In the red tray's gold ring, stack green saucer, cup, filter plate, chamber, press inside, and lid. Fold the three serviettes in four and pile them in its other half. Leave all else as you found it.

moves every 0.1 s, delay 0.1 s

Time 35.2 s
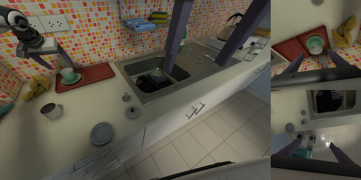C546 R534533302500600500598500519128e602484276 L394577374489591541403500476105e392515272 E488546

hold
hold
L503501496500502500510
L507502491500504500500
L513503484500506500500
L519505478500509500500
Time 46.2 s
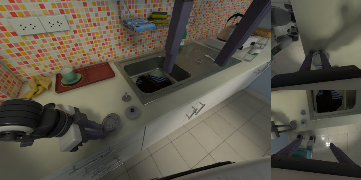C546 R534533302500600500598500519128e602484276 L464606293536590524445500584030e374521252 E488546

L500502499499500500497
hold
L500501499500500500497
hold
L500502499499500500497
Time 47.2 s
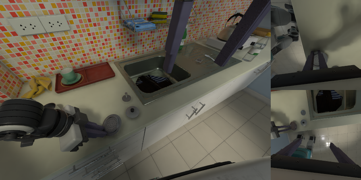C546 R534533302500600500598500519128e602484276 L464606293536590523445500583015e374521252 E488546

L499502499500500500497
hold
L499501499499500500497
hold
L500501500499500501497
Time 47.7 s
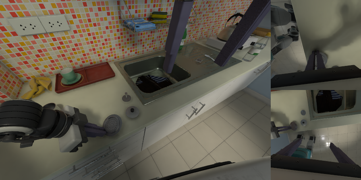C546 R534533302500600500598500519128e602484276 L464606293536590523445500584008e373521252 E488546

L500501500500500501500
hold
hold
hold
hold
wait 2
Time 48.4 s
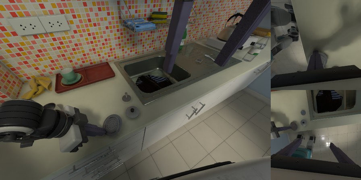C546 R534533302500600500598500519128e602484276 L464607293536590524445500583000e374521252 E488546

hold
L500500500
L500499500
L500498500
L500497500
L500496500
L499495500
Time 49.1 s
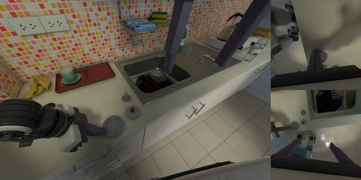C546 R534533302500600500598500519128e602484276 L464606292535591523445500584000e373521252 E488546

L499495500
L499494500
L500493500
L501491500
L503490502
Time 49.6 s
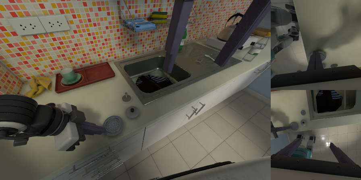C546 R534533302500600500598500519128e602484276 L464602292535591523445500583000e373519250 E488546

L505490505500500500540
L508491509500500500540
L510492511500500500540
L510493510500500500540
L509494509500500500540
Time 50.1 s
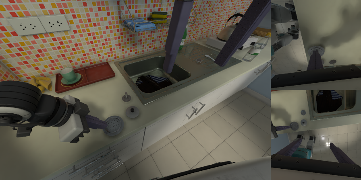C546 R534533302500600500598500519128e602484276 L468597296535591523445500583008e376516254 E488546

L507497506500500500540e506493507
L505498504500500499540
L502499502500500499523
hold
hold
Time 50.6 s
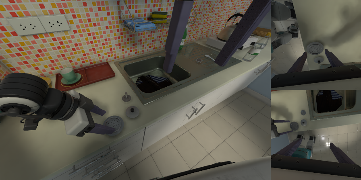C546 R534533302500600500598500519128e602484276 L470595299536590523445500584082e379514257 E488546

hold
hold
L500500500
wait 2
L502501501500500500528
L503503502
L505506502
L507508503
L508510504
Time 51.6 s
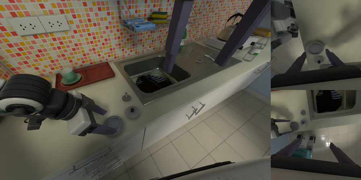C546 R534533302500600500598500519128e602484276 L472597299536590523445500584099e380514259 E488546

L508511503
L507511502
L505509502
L502509501
L500509501
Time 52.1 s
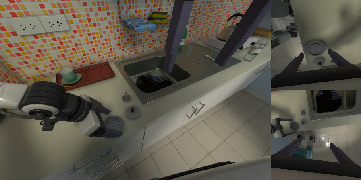C546 R534533302500600500598500519128e602484276 L476602301536590523445500584110e384516265 E488546

L500508500
L500506500
L500504500
L500503500
hold
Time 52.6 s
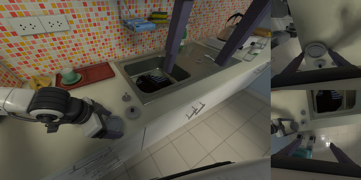C546 R534533302500600500598500519128e602484276 L476606301536590523445500584110e384519266 E488546

hold
L500500500
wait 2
L500500500500500500497
hold
L500500500500500500496
L500500500500500500497
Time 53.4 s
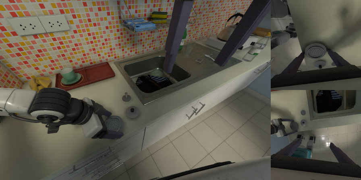C546 R534533302500600500598500519128e602484276 L476607301536590523445500584106e384519266 E488546

hold
L500500500500500500497
hold
L500500500500500500497
hold
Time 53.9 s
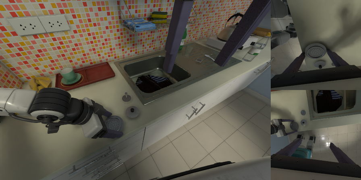C546 R534533302500600500598500519128e602484276 L476607301536590523445500584098e384519266 E488546

L500500500500500500497
hold
L500500500500500500497
hold
L500500500500500500497
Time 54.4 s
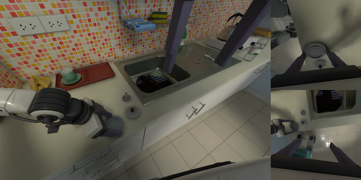C546 R534533302500600500598500519128e602484276 L476607301536590523445500584092e384519266 E488546

hold
hold
L500500500500500500496
L500500500500500500508
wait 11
L500498500500500500507
L500495500
L500492500
L500489500
L497485503500499500500e499488494
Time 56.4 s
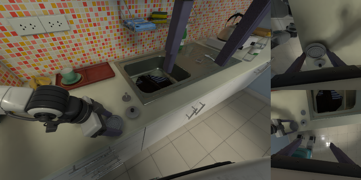C546 R534533302500600500598500519128e602484276 L476604301536590523445500584092e384518266 E488546

L493481506500496500500e498486491
L488478512500493500500e496490489
L483477517500490501500
L478475521500487500500
L475474524500485500500
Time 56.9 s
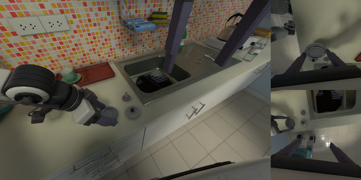C546 R534533302500600500598500519128e602484276 L470593307532591528435500576092e382512260 E488546

L473475526500485500500
L473477526500485500500
L472482527500485501500
L469487528500486501500e499495495
L467493529500486500500e499497496
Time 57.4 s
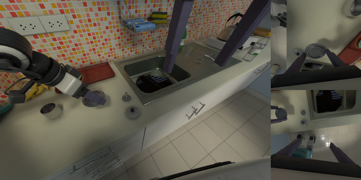C546 R534533302500600500598500519128e602484276 L454581322523591535416500554092e379509254 E488546

L466496530501486500500
L466498530501486501500
L466500530500487501500
L466500530500487500500
L465500531501486500500
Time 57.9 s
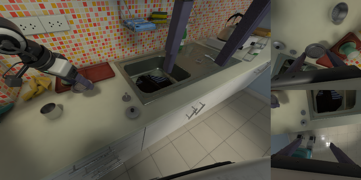C546 R534533302500600500598500519128e602484276 L435579339513591540405501531092e378510254 E488546

L465499530501486501500e505499507
L465499530500487501500e507498509
L466499530500487500500e508501512
L465500530500487500500e508503513
L465500530501486501500
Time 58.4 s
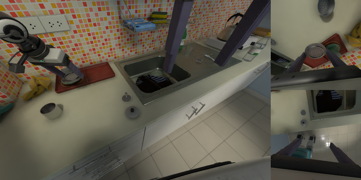C546 R534533302500600500598500519128e602484276 L416579356503591542400501505092e382511259 E488546

L466500529501486501500
L467499529501487501500
L469500528501488500500
L473502526501490500500
L479503523501493501500
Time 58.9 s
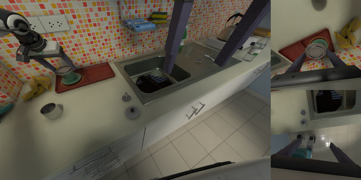C546 R534533302500600500598500519128e602484276 L398579371493591541402501481092e388514269 E488546

L487505519500496501500
L492507516
L495507513
L497506510
L498504507
